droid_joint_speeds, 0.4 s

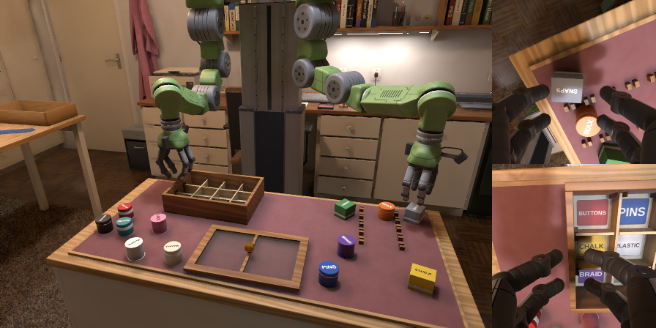R joints -3 -26 66 71 122 145 36, 444 -177 923, 0 0 -100, 1 100 0, 22, tips 18 -19 146, 18 19 146, -18 19 146, -18 -19 146. L joints 46 -5 74 31 137 124 -113, 401 529 920, 0 -1 -100, 92 -40 0, 54, tips 18 35 146, 18 -34 146, -18 -35 146, -18 35 146. Torso joints 761. Base. Camera 1302 341 1374, -87 -29 -40, -30 95 -3

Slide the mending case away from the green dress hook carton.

[0.00, 0.00, 0.00, 0.00, 0.00, 0.00, 0.00, 0.82, 0.000, 0.000, 0.000, 0.000, 0.000, 0.000, 0.000, 0.000, 0.000, 0.000, 0.000, 0.000, 0.07, 0.15, -0.13, -0.08, 0.05, -0.08, -0.07, 0.57, 0.000, 0.000, 0.000, 0.000, 0.000, 0.000, 0.000, 0.000, 0.000, 0.000, 0.000, 0.000, 0.000, 0.000, 0.000, 0.000]
